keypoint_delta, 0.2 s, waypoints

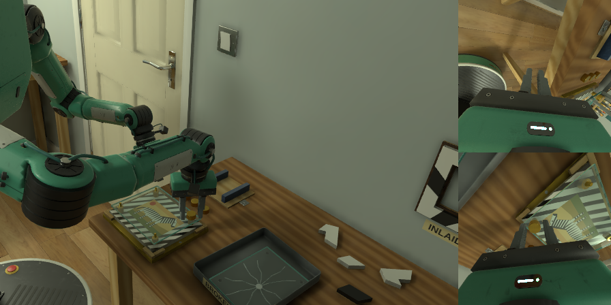R -35 672 838, 0 100 1, -97 0 -24, 36. L -164 750 1110, 36 86 -36, 61 -51 -60, 13. Base. Camera 1529, 5 49 87, 100 -10 0

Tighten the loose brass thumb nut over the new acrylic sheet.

R499500500488499525515501476 L500500500 B500500500
